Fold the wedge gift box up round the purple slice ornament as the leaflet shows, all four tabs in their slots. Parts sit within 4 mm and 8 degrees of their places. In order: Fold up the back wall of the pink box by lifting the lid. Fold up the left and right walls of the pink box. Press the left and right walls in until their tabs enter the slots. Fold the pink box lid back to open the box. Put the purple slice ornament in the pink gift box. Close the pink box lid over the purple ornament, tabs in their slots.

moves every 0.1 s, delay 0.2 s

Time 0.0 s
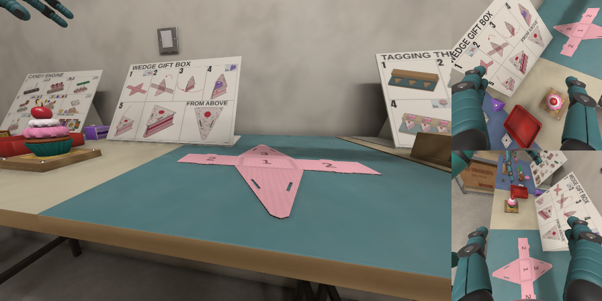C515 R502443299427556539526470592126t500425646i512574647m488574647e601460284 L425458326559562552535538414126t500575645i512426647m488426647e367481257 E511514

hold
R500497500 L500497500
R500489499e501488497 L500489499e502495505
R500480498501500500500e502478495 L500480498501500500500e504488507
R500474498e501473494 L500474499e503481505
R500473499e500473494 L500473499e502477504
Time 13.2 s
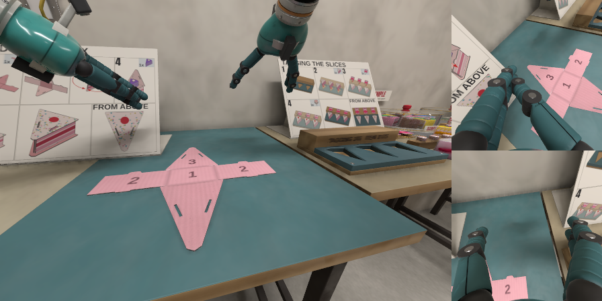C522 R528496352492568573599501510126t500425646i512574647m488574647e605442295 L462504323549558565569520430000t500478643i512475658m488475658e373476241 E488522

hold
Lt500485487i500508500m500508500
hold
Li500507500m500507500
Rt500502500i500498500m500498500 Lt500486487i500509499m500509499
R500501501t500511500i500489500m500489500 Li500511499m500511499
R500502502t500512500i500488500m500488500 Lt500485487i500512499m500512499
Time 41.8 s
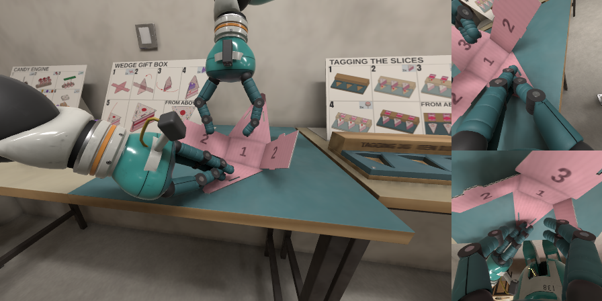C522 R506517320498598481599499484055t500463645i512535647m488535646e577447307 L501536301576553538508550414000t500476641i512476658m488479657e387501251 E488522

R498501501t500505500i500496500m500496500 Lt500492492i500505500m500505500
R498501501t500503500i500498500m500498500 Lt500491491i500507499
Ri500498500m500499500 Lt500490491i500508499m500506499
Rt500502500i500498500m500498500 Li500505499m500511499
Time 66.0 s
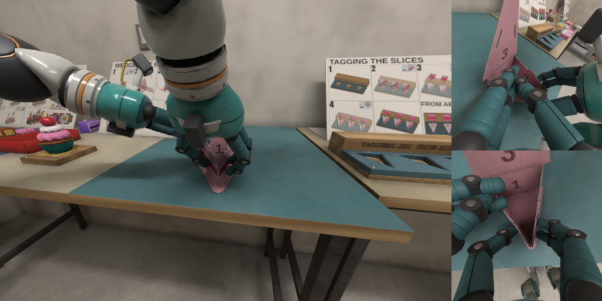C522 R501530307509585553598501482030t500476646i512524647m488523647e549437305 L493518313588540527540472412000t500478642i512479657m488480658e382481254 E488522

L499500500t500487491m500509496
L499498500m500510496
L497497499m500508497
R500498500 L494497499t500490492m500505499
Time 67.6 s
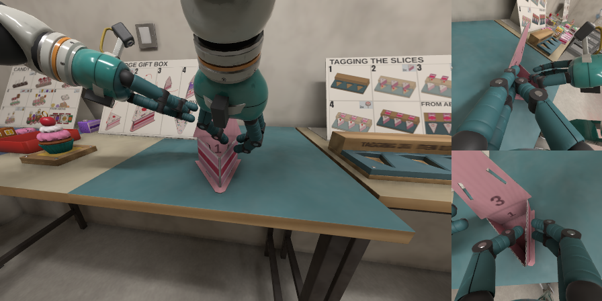C522 R507523314506575565596515475015t500484644i512516646m488516646e557433304 L486507317588540527540471413000t500477641i512479657m488481657e380476251 E488522

R500506501t500505500i500495500m500495500 Lt500490492m500505499
Rt500505500i500495500m500496500
Rt500505500i500495500m500495500 Lt500491493m500504500
Rt500505500i500495500m500495500 Lt500491492
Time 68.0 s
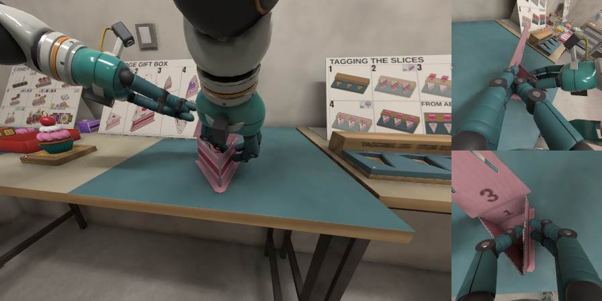C522 R507527315506575565596515475007t500488645i512511647m488512646e555437306 L486507317588540527540472413000t500476641i512478657m488482655e380476251 E488522

Rt500505500i500495500m500495500 Lm500505500
Rt500501500i500499500m500499500 Lt500491491m500505500
Rt500505497i500496498m500497498 L501500500m500505500
Rt500509495i500493496m500494496 L506500500t500490490m500507500
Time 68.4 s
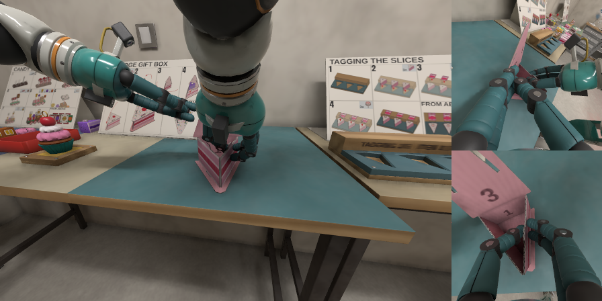C522 R507527315506575565596515475000t500491646i512507647m488509647e555437306 L486507317588540527540472413000t500477641i512478657m488482656e380476251 E488522

Rt500511494i500492496m500492496 L512500501t500488490m500505500
L520500501m500505499
Rm500492497 L524499504501500501500m500503499
Rt500509496i500492497 L519496514504501504500t500486490m500504498
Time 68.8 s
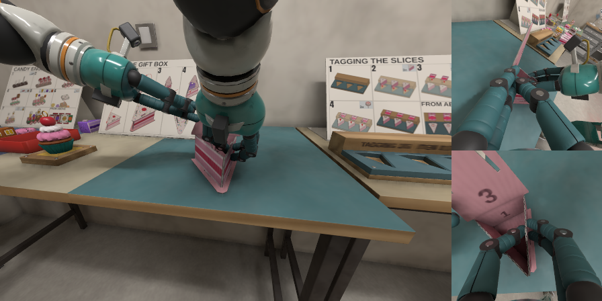C522 R507527315506575565596515475000t500493645i512507646m488508646e555437306 L490507317588540527540471413000t500478641i512480657m488480658e381476253 E488522

L512494522508501507500t500488492m500504498
L507495524511502510500t500488491
L504498522512502512500t500485488m500505497
L502500519512502512500t500488491m500509497
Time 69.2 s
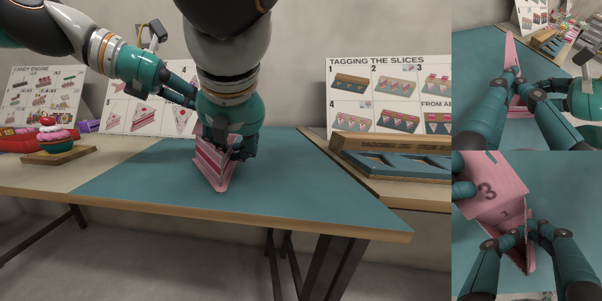C522 R507527315506575565596515475000t500493645i512507647m488508646e555437306 L497506324585544529540482410000t500477641i512479657m488481656e387472261 E488522

L503502517511502512500t500489491m500504499
L503505516511502513500t500488490m500503500e513482512
L503507514511503513500t500490491m500503501e513483511
L502509512511503513500t500489491i500507500m500504501
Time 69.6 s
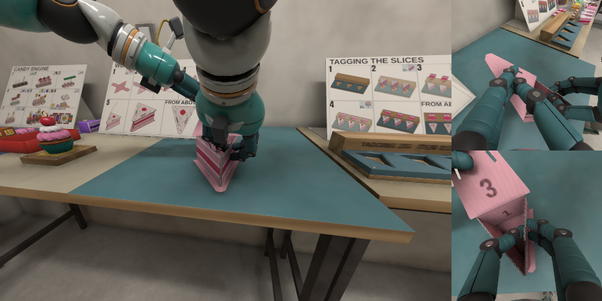C522 R507527315506575565596514475000t500492645i512506647m488508646e555437306 L498506332577554534538505407000t500476641i512478657m488483655e393466267 E488522

L501511511510502513500t500490492
L501515510509502514500t500488491i500506500m500507499
L502519509508503514500t500489492i500508499m500505499
L502523508506502512500t500488491i500507499m500505498
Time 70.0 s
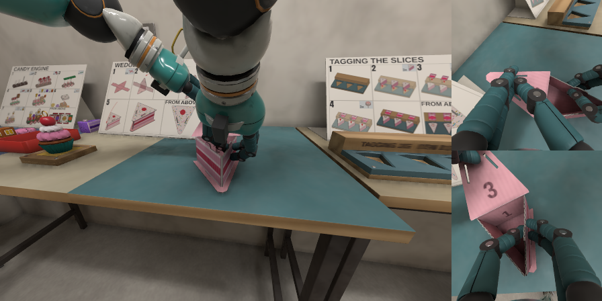C522 R507527315506575565596514475000t500492645i512506646m488508646e555437306 L499511337567562541530527409000t500476641i512477658m488481657e398460272 E488522

L501523507503501509500t500488491i500509498
L500519504t500488492i500509498m500506498
L500511501500500502500t500489492i500509497m500504500
L500500499500500500500t500489493
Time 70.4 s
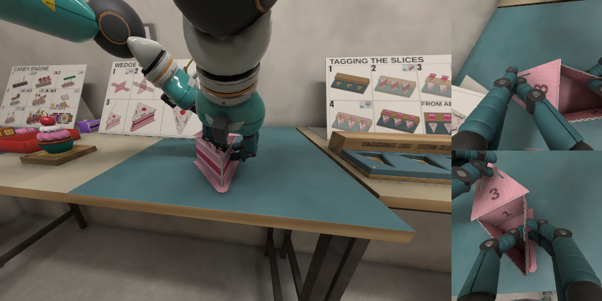C522 R507527315506576565596514475000t500492645i512506646m488508646e555437306 L499520341558569543522538410000t500477641i512477658m488483656e404460276 E488522

L500487497501500499500t500490494
L499475491503500497500i500508498m500508499
Rt500507497i500495498m500495498 L495469484503500495500t500493495i500507499m500507498
Rt500502500i500499500m500499500 L485471475503500495500t500493495e473486478
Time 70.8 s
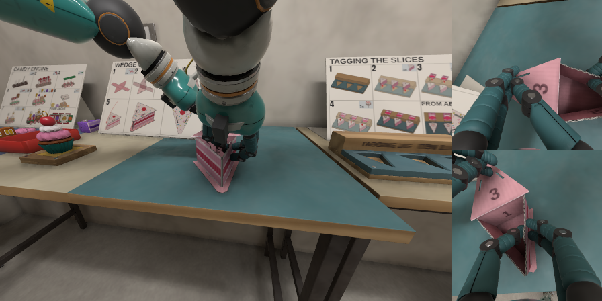C522 R507527315506576565596514475000t500492645i512506646m488508646e555437306 L499518340559568544523539411000t500475641i512480656m488480657e404461276 E488522

Rt500499500i500501500m500501500 L473478472503500496500t500494495i500507500m500507498e466487470
Rt500498500i500502500m500502500 L460486480502499497500t500493495m500505498e466489466
R499499500t500497499i500503499m500504499 L453492492499496497500t500492494i500510499e470490466
R500495500t500495500i500507500m500506500 L456490505497491495500t500491494i500508500
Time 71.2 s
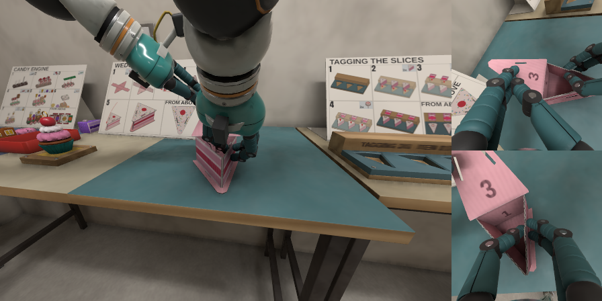C522 R507527315506576565596515475000t500491646i512507647m488509647e555437306 L490507330563562548526542413000t500475641i512479657m488482656e393455266 E488522

R500490500t500491500i500510500m500508500 L462487515496487494500m500504500
R501486500 L470486521496484493500i500508499
R501482499499500500500e507483494 L475485523496483493500t500493495i500505499
R500479496496500500500 L477486523495483493500t500494495i500504499
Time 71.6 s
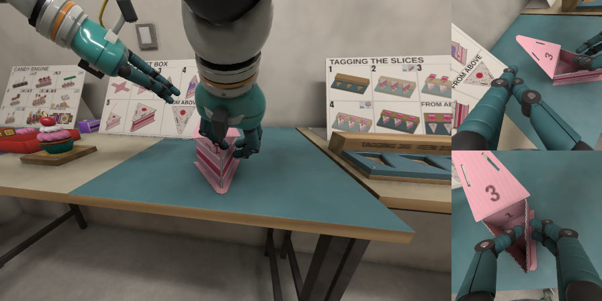C522 R507524315506576565596515475014t500484646i512515647m488516646e556436305 L472502333559559555542536417000t500475641i512477658m488482655e382452254 E488522

R500478493492500499500 L476484523496483493500i500508498m500505499
R501478492490500499500 L477484523496484493500t500492495i500509497
R500480492491500499500 L478486522496484494500t500491494i500508498
R500485494493500500500 L481487520496486495500t500491494i500510498m500505500e503495503
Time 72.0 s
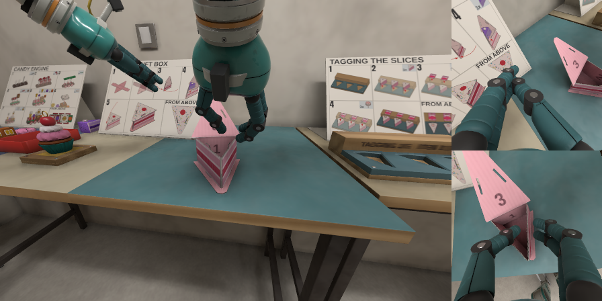C522 R507515313506581559596512474020t500481646i512518647m488518646e561428303 L462495344550557565565524428000t500475641i512479657m488482656e381452252 E488522

R500491496496500500500 L484489516497488495500t500494496i500507500m500505499e503493502
L489493511498491496500
L493495507499495498500i500511499m500506498
Li500508499
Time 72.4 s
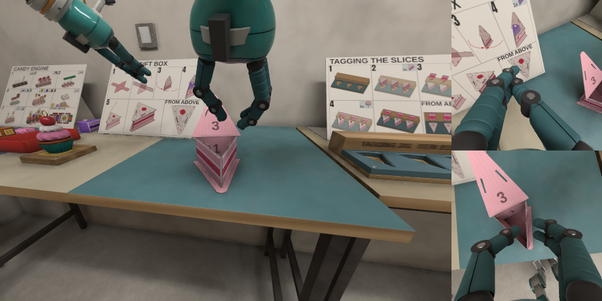C522 R507509310506585552596510473020t500481646i512518647m488518646e566424300 L454490352541557571580515442000t500475641i512479657m488481656e382450253 E488522

hold
Li500508498m500504498
Lt500494495m500504499
R500495500t500494500i500506500m500506500 Li500508498
R500480500t500493500i500507500m500507500 Li500510497m500504500
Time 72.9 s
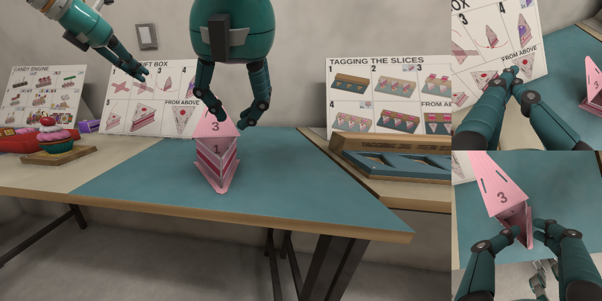C522 R507510310506585552596509473020t500481646i512518647m488518646e566424300 L452490353540558571581514444000t500475641i512479657m488482655e382449253 E488522

R500466500e513481488 Lt500492495i500507498m500505500
R501460500e514479485 Li500506499m500505501
R500465500e512483487 Lt500491494
R500480500 Lt500494496i500506500
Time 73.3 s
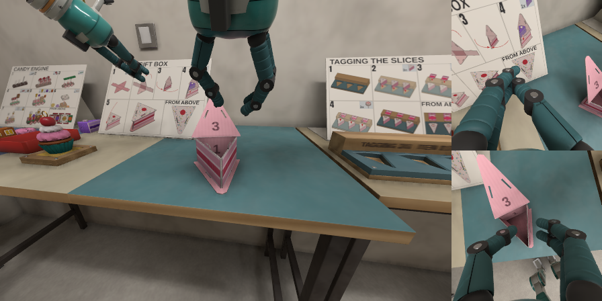C522 R507501310506585552596510473032t500475646i512524647m488524646e569419297 L452490353540557571581514444000t500475641i512481656m488482655e382449253 E488522

Li500507500m500508498
Li500512499m500507498
Li500507499m500507497
Lm500509497
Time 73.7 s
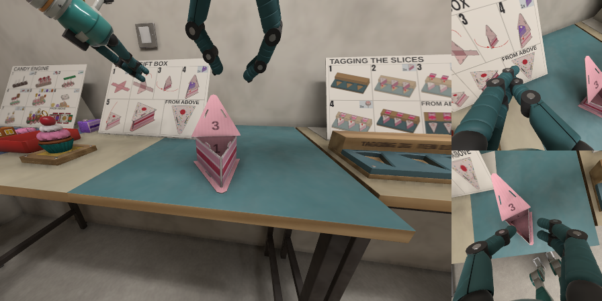C522 R507491310506585552596510473034t500474646i512525647m488525646e572414294 L453489353540558571581514444000t500475641i512479657m488481657e382449253 E488522

Lm500505498
Lt500494495i500507498 B503502504
Li500508498 B509507514
Lt500494495i500509497m500504499 B517514527
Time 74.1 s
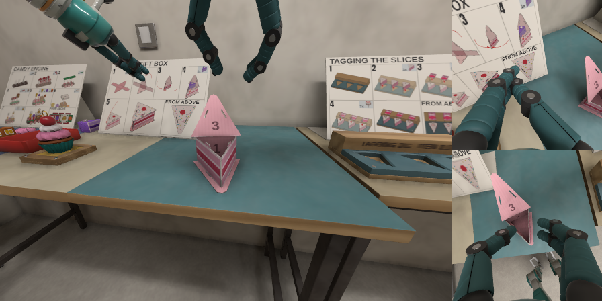C522 R507492310506585552596509473034t500474646i512525647m488525646e572414294 L453489353540557571581514444000t500475641i512480657m488483655e382449254 E488522

Lt500492495i500511497 B526520539
Li500506499m500504500 B533526549
Lt500492494i500505500 B538531557
Lt500494495m500505500 B541534564
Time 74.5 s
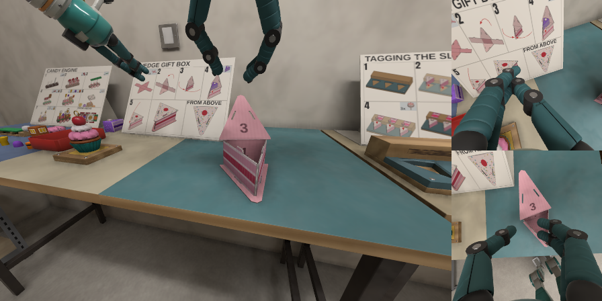C522 R507492310506585552596510473034t500474646i512525647m488525646e575415291 L452489353540557572581514444000t500475641i512481655m488482655e385449254 E488522

Lt500494496i500507500 B543536569
Lt500492494i500511499m500505499 B544538571
Li500507500 B544538569
Lt500493495 B543536566
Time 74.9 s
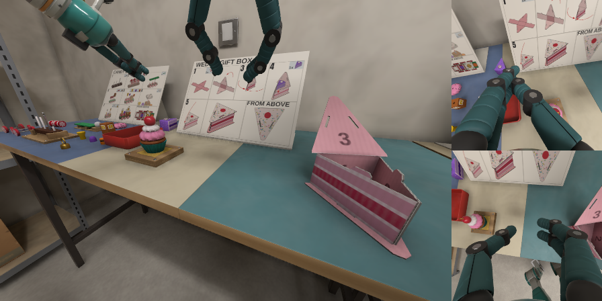C522 R507492310506585552596509473034t500474646i512525647m488525646e577414290 L452489353540557572581514444000t500475641i512480657m488482656e386449255 E488522

Lt500492494m500505500 B539532561
Li500508498 B534528554
B529523545
Lt500491494i500508497m500509498 B522517534
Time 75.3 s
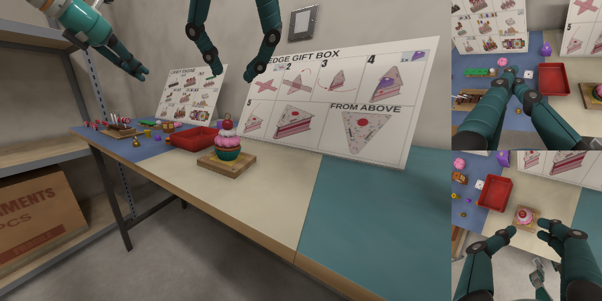C522 R507492310507585552596509473034t500474646i512525647m488525646e576414290 L452489353540558571581514444000t500476641i512478658m488482656e385449254 E488522

Lm500505499 B514511522
Li500509497m500508498 B506505510
Lt500493495i500506499m500505498
Li500506500
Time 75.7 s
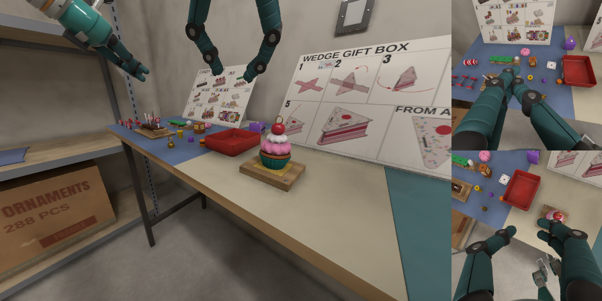C522 R507492310507585552596509473034t500474646i512525647m488525646e573414293 L453489353540557571581513443000t500475641i512481656m488481656e383449253 E488522

hold
Lt500493495i500507500
hold
Li500508498
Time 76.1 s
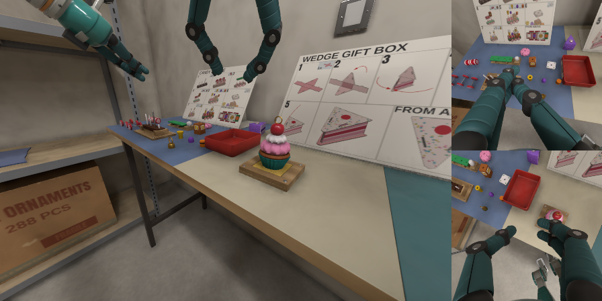C522 R507492310506585552596509473034t500474646i512525647m488525646e572414294 L452489353540557571581514444000t500475641i512480657m488482655e382449253 E488522

Lt500493494i500508498m500504500
Lt500492495i500507498
Lt500492494m500505500
Li500510497m500505500
R501500503495504500500 Lt500494496i500506499
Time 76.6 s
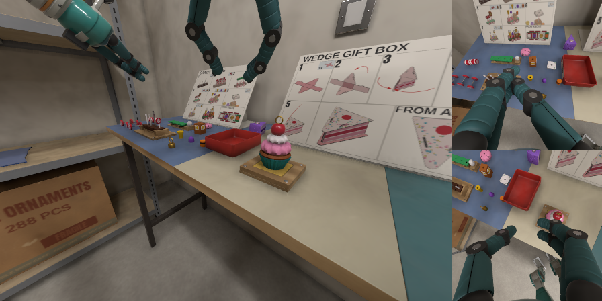C522 R507492310506585552596509473034t500474646i512525647m488525646e572415294 L453489353540558571581514444000t500475641i512480656m488482656e382449253 E488522

R502501507490508500500 Lt500492495i500506500m500510498
R503503513488510500500 Lm500506498
R505504519488510501500 Lt500494495i500506500m500508497
R508506525488510501500 Li500509499m500505498
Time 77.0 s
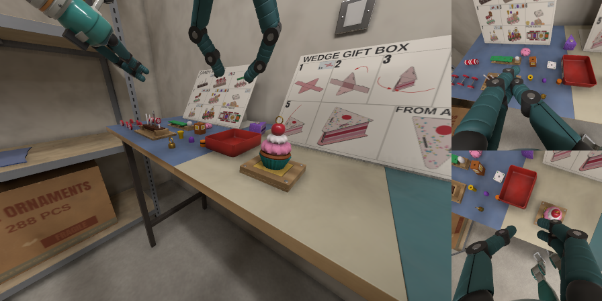C522 R508492312510590543593507465034t500474646i512525647m488525646e573416295 L453489353540557571581514444000t500475641i512480656m488482656e382449253 E488522

R510507531488510500500 Li500507499
R511508535488510500500 Lt500491494i500507498
R512509537489510500500 Lm500504500
R512510537494513502500e499511506 Li500507498
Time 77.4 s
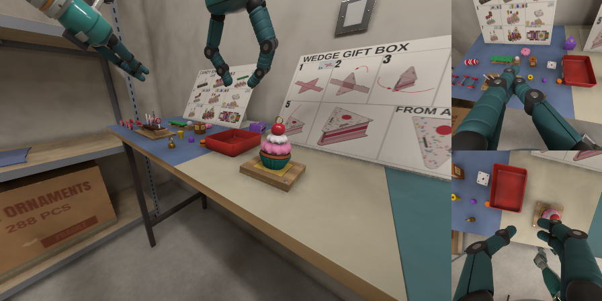C522 R512495324514596524587499450034t500474646i512525647m488525646e575422298 L452489353540558571581514444000t500476641i512480657m488483655e382449253 E488522

R512510536500516503500e500508504 Lt500493494i500510497m500505500
R512509536504523503500 Lt500494495i500506498
R512509536505529504500 Lt500493495m500505499
R511509536505533505500 Lt500492494i500505499
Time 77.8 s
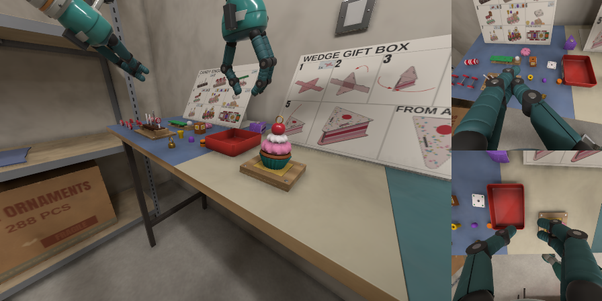C522 R517499339515598513573498432034t500474646i512525647m488525646e576427301 L452489353540558571581514444000t500475641i512481656m488482656e382449254 E488522

R512509536506535505500 Lt500491494i500505500m500505498
R512509536506536505500
R512510536506537505500 Lt500492494i500506500
R512511536506537505500 Lt500493495i500507500
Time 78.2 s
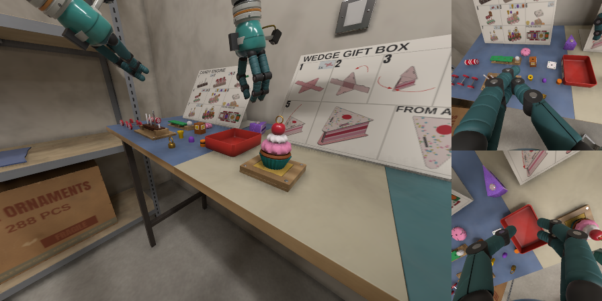C522 R523503355515598513531508405034t500474646i512525647m488525646e574432303 L452489353540558571581514444000t500475641i512480656m488482655e382449253 E488522

R511511535507536505500 Li500511498m500504498
R511512533507536505500 Lt500492494i500509498m500504499
R511513531506536505500 Lt500492494i500507498
R509512526505532505500 Li500509497m500504500
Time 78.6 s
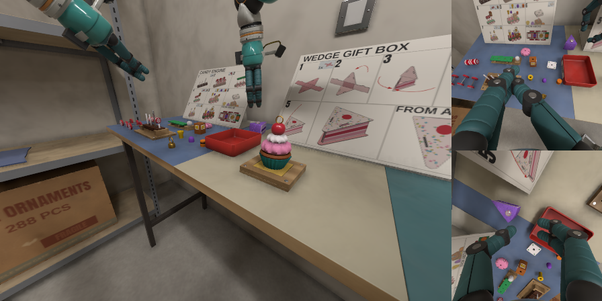C522 R528508371515598514475517405034t500474646i512525647m488525646e569439306 L452489353540558571581514444000t500475641i512480657m488483654e382449253 E488522

R506510520505528504500 Li500506498m500504500
R504507514504521503500 Lm500505500
R503504508503514502500 Lt500492494m500505501
R501502504502507501500 Lt500493495i500506500m500505500
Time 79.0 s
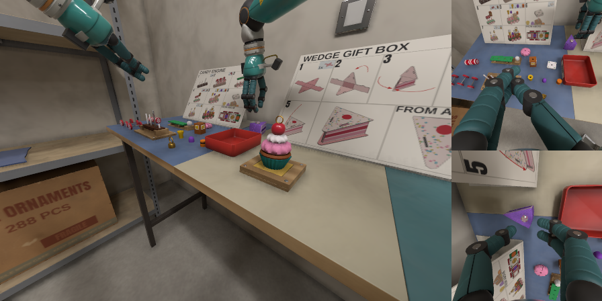C522 R532513381515598513434520428034t500474646i512525647m488525646e562446309 L453489353540558571581514444000t500474641i512481655m488482655e382449253 E488522

Lt500492494m500506499
Lt500493494i500506500m500508497
Lt500492494i500506500m500505498
R500500500t500501500 Lt500491494i500510499
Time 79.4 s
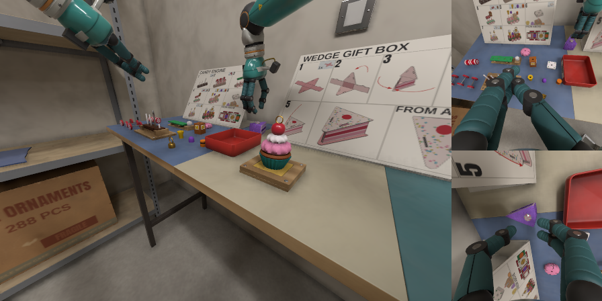C522 R532514382515598514427521435034t500474646i512525647m488525646e560448309 L453489353540557571581514444000t500475641i512480656m488481656e382449253 E488522

R501505500i500499500m500499500 Lt500492494i500508499m500504499
R501511500500501500500 Lt500491494i500507499m500504500
R502517501 Lt500492494i500507498
R501521502500501500500
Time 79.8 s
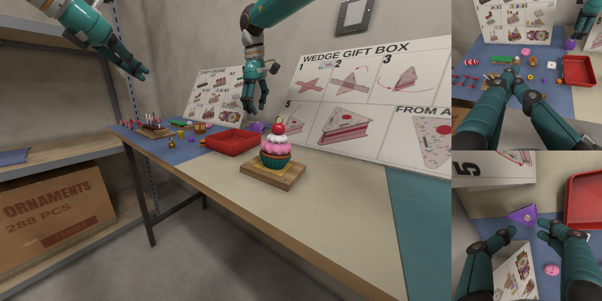C522 R533515382515598514427521435033t500475646i512525647m488525646e560448309 L453489353540557571581514444000t500475641i512480657m488482655e382449253 E488522

R501519501 Lt500493495i500507498
R500514500 Lt500492494i500506498
R500510500 Li500510497m500505499
R500509500 Li500506499m500505498
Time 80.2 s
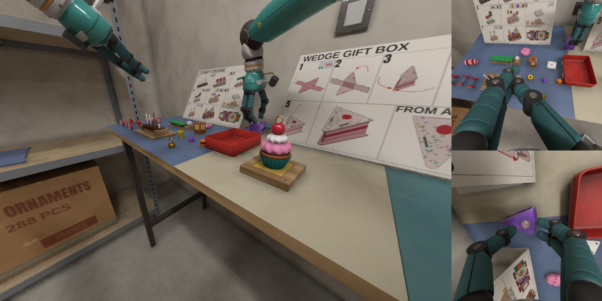C522 R533523383516598514426521436032t500475646i512524647m488524646e560453310 L452489353540558571581514444000t500475641i512481656m488482656e382449253 E488522

R500505500 Li500505500
R500502500
Lt500492494i500506500
Rt500504500i500496500m500497500 Li500511498
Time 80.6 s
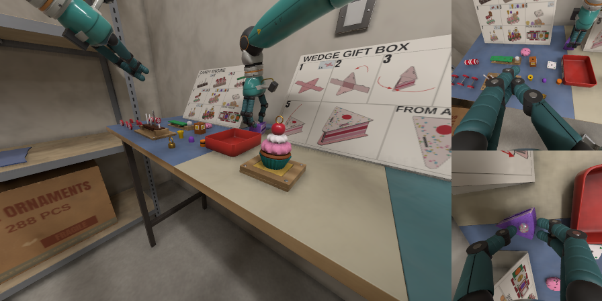C522 R533526383516598514426521436032t500475646i512524647m488524646e559455310 L452489353540557571581514444000t500475641i512480656m488482655e382449253 E488522

Rt500505500i500495500m500496500 Li500507499
Rt500505500i500495500m500496500 Lm500504500
Rt500506500i500495500m500496500 Li500508497
Rt500506500i500499500m500496501 Lm500504501
Rt500507499m500501500 Li500506498m500505500
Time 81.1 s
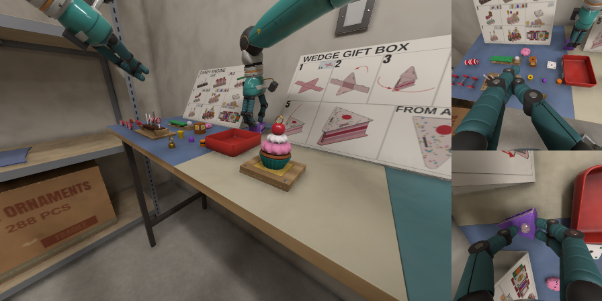C522 R533526383516598514426521436027t500477646i512521647m488521646e559455310 L452489353540557571581514444000t500475641i512480657m488482655e382449253 E488522

Rt500508499i500500499m500501500 Lm500505499
Li500505500m500509497
Rt500507499 Lm500505498
Rt500506500 Li500506500
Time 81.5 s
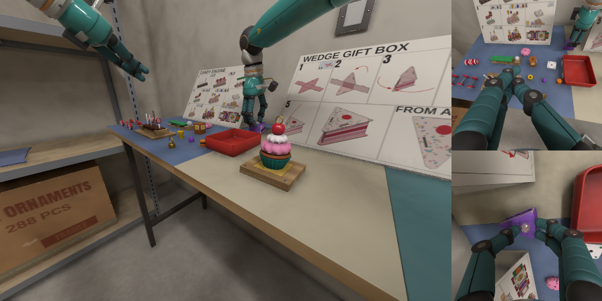C522 R533526383516598514426521436023t500481646i512521647m488521647e559454310 L452489353540557571581514444000t500475641i512481655m488481656e382449254 E488522

Rt500504500i500499500 Li500506500m500504498
Rt500503498i500496499m500496499
Rt500506497i500493498m500493498 Li500509498m500504499
Li500508498m500504500
Rt500507497
Li500510497m500504500
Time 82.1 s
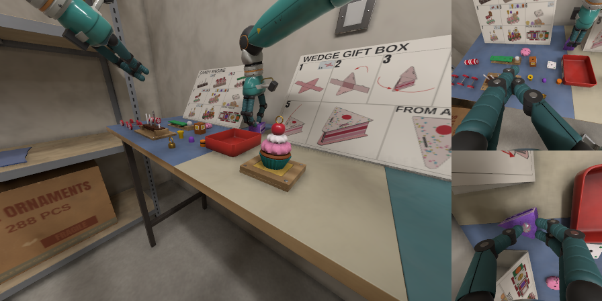C522 R533526383516598514426521436019t500485645i512521647m488521647e559454310 L453489353540558571581514444000t500475641i512480656m488483654e382449254 E488522

Li500506498m500505500
Rt500506498
Lm500505499
hold
Li500505500
Lm500505498
R501500500 Li500506500
R501496500
R500492500
R500488500 Li500510497m500504500
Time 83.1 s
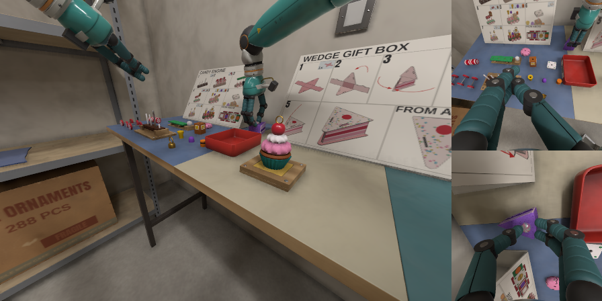C522 R533525383516598514426521436018t500485645i512521646m488520647e559454310 L452489353540558571581514444000t500475641i512480656m488483655e382449253 E488522

R500482500e498488498 Li500507498
R500477500 Li500510497
R500472500 Li500505498
R501473499 Li500505499
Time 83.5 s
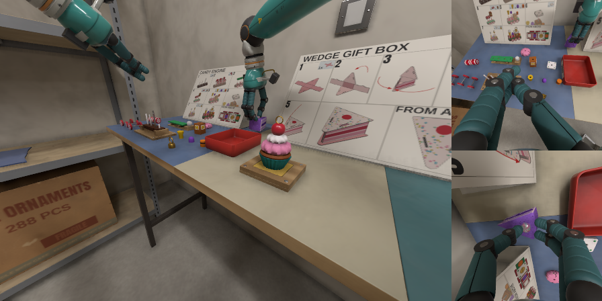C522 R533519383516598514426521436018t500485645i512521646m488520647e559451310 L452489353540557572581514444000t500475641i512481656m488482655e382449253 E488522

R500477500
R500486500 Li500505500m500505498
R499494500
Li500506500
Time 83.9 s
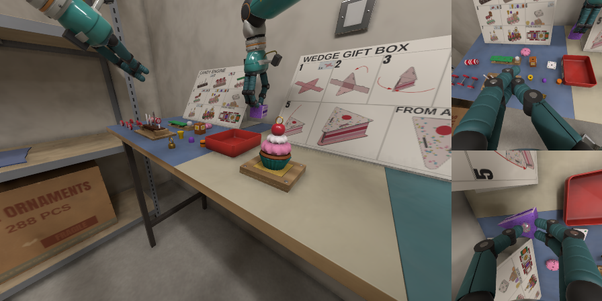C522 R533509383515598514426521436018t500485645i512521646m488520647e559446309 L452489353540557571581514444000t500474641i512481655m488482655e382449253 E488522

R500500500 Lm500504499
Lm500504500
Li500510497
R500500500499498499500 Li500509497m500504500
R499499499499495499500 Li500510497m500505500
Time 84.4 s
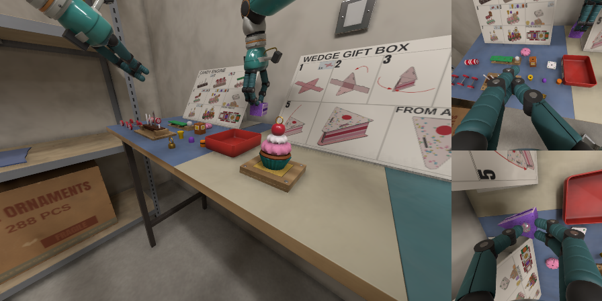C522 R533507383515598514426521436018t500485645i512521646m488520647e559445309 L453489353540558571581514444000t500474641i512480657m488482655e382449253 E488522

R498498497498490499500 Li500505498
R498496495497485499500 Li500505499m500505499
R496495493496480499500
R496494491495475498500 Li500505500
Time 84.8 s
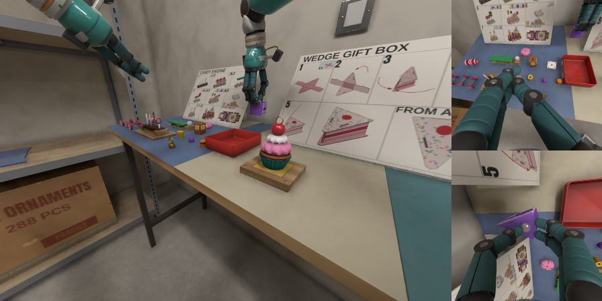C522 R532507382515598513434520428018t500485645i512521646m488520647e559445308 L453489353540557571581514444000t500475641i512482655m488481656e382449253 E488522

R495492489495471498500 Li500505500m500505498
R493491488495469498500 Li500506500
R494490486494468498500 Li500506500
R495489484494468498500 Lm500504499
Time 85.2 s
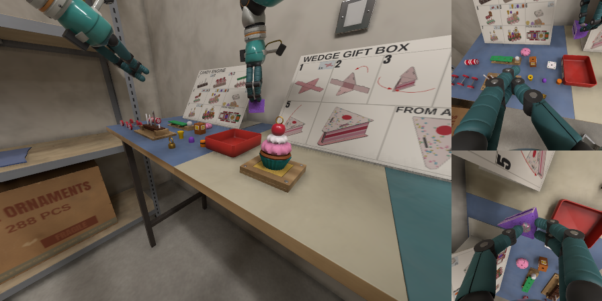C522 R530504378513598512468515407018t500485645i512521646m488520647e562442308 L453489353540557571581514444000t500474641i512480656m488482655e382449253 E488522

R498488482495468498500 Lm500504500
R502487481495468498500 Li500508498
R507488482495468499500 Lm500504500
R511490483495468499500 Li500508497m500504500
